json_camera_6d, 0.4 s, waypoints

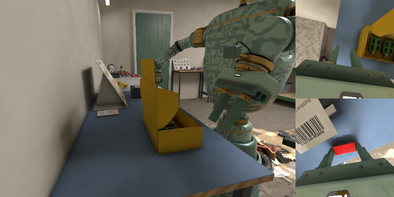R 63 -51 1136, -6 96 27, 3 -27 96, 69. L 172 52 344, -44 88 15, -21 -26 94, 34. Base. Camera 278, -1 -96 -27
{"right": {"position": [0.063, -0.051, 1.136], "rotation": [-0.998, -0.069, 0.015, 0.033, -0.272, 0.962], "gripper": 0.069}, "left": {"position": [0.172, 0.052, 0.344], "rotation": [-0.872, -0.387, -0.300, -0.208, -0.261, 0.943], "gripper": 0.034}, "base": [0.000, 0.000, 0.000]}

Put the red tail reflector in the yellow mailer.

{"right": {"position": [0.064, -0.123, 1.101], "rotation": [-0.998, -0.064, -0.015, 0.003, -0.270, 0.963], "gripper": 0.059}, "left": {"position": [0.172, 0.052, 0.344], "rotation": [-0.872, -0.388, -0.300, -0.208, -0.262, 0.943], "gripper": 0.034}, "base": [0.000, 0.000, 0.000]}
